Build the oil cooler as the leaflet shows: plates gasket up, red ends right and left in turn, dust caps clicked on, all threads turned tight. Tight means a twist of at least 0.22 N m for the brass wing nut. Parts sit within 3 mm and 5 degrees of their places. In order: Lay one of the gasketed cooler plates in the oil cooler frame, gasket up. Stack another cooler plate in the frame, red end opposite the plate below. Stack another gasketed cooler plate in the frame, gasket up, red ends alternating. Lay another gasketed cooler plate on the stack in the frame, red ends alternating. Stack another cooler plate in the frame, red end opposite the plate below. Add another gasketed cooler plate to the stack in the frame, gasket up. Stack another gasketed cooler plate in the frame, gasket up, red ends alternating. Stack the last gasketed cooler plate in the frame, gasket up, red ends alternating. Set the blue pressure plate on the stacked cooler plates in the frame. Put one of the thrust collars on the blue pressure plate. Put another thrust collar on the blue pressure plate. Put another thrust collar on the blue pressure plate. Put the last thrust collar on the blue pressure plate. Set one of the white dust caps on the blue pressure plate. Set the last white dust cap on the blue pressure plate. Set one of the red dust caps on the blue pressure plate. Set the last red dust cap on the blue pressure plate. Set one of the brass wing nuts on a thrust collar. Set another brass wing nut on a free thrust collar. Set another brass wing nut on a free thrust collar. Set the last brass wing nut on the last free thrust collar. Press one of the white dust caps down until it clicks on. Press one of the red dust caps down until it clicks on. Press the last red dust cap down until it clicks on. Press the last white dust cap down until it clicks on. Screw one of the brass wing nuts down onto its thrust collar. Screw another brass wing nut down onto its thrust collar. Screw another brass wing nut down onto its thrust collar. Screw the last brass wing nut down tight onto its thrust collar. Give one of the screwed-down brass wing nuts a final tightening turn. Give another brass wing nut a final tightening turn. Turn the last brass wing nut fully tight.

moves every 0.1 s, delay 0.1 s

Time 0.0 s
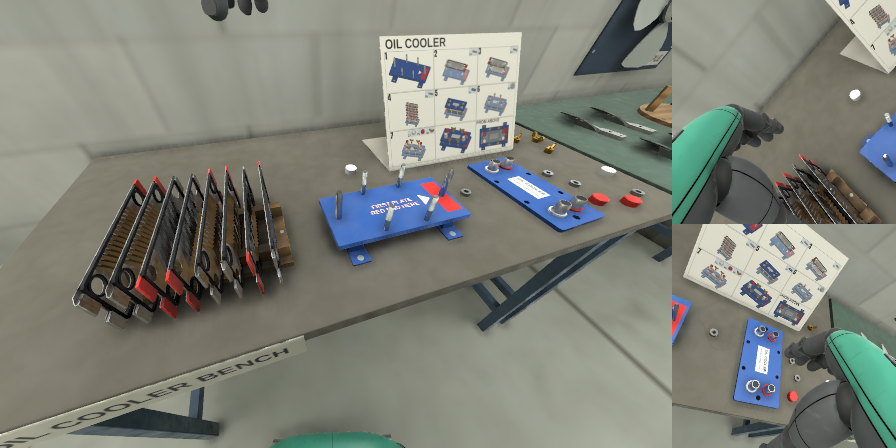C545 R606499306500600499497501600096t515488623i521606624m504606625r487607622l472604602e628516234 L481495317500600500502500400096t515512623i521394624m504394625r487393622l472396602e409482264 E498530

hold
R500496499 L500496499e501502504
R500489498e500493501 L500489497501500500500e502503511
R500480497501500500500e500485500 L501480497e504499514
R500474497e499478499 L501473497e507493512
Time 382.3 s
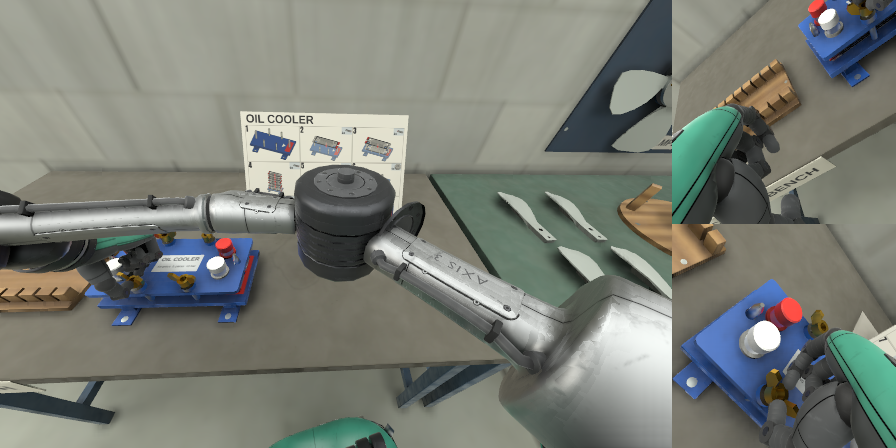C543 R419584306514598490476513596006t522531606i518560608m506545563r490543556l478542551e504534295 L373575259500600500509500400027t516482607i516424608m507457574r490460566l478461560e405578178 E485536

R506503505
hold
hold
R506506505500501499500
R507509506500502498500
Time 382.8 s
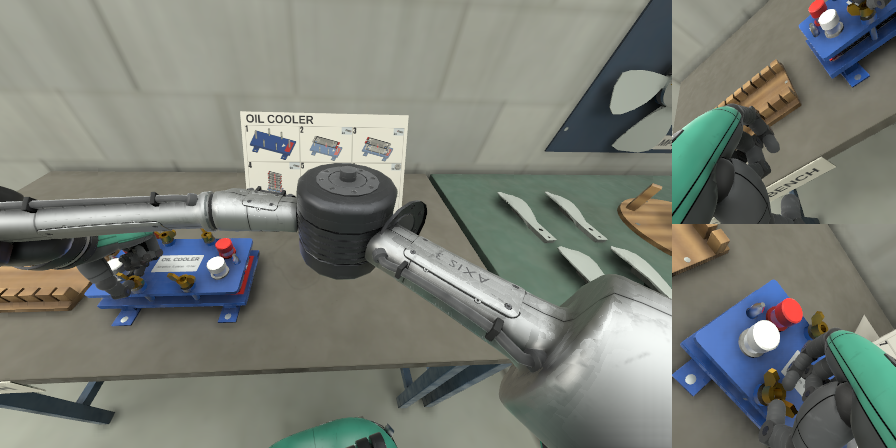C543 R419584306515598490474513596006t522531606i518559608m506545563r490543556l478542551e505534295 L373574259500600500509500400027t516482607i516424608m507457574r490460566l478461560e405578178 E485536

R507511507
R507513507
R507515507
R507516507499503499500
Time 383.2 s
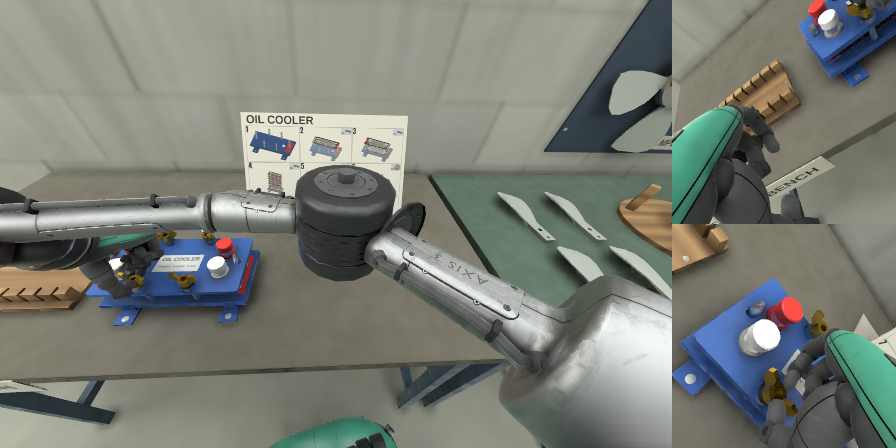C542 R419585307515598490475513596006t523531605i518560607m506545563r490543556l478542551e504535295 L373574259500600500509500400027t516482607i516424608m507457574r490460566l478461560e405578179 E485536

R507516506499508498500
R507516506500509498500e498502498
hold
Rt500508498i501495499
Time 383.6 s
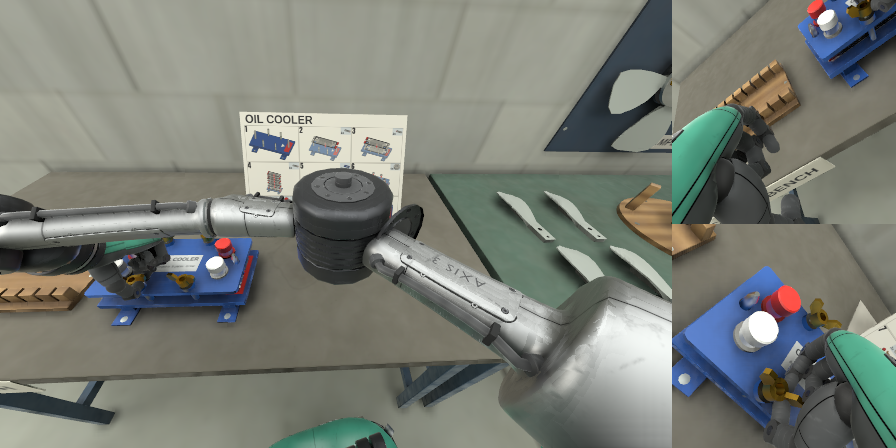C543 R421588307515598489483513598000t519534604i519552605m506545561r490543556l478542551e503535294 L372574258500600500509500400027t516482607i516424608m507457574r490460566l478461560e404578178 E485536

R501503502t500508498i501496499
Rt500508498r500501500
R499500500500500500500t500508497i501496498
Rt500509497i500495498
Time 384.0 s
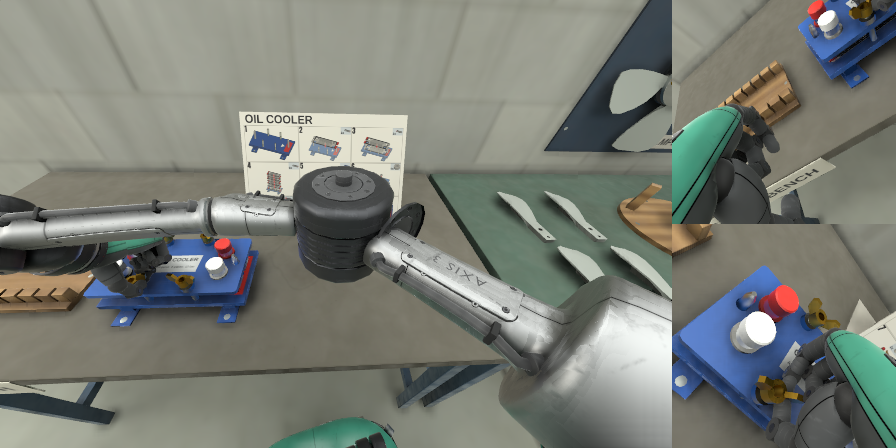C543 R421587307515598489483513598000t518536605i520551606m506545562r490543556l478542551e504535294 L372574258500600500509500400027t516482607i516424608m507457574r490460566l478461560e404578178 E485536

hold
R500501500
Rt501509496i501494497
R500500500500500500500i501493496
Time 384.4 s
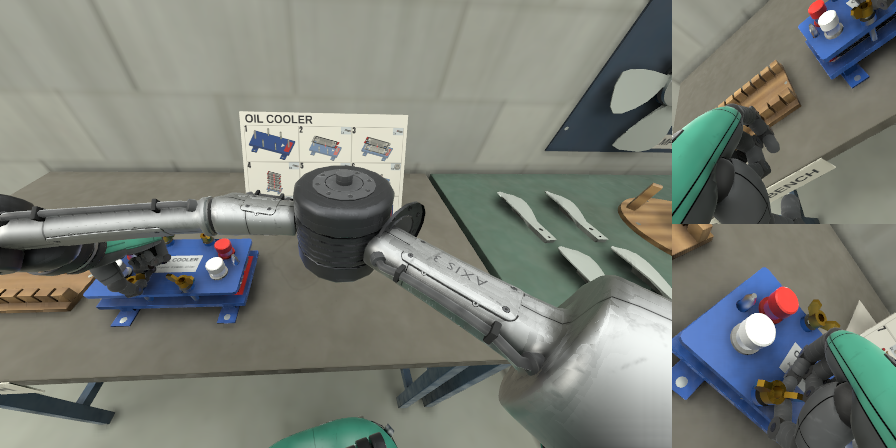C543 R421587307514598489483513598000t518536606i519551606m506545562r490543556l478542551e504535294 L372574258500600500509500400027t516482607i516424608m507457574r490460566l478461560e404578178 E485536

hold
hold
hold
hold
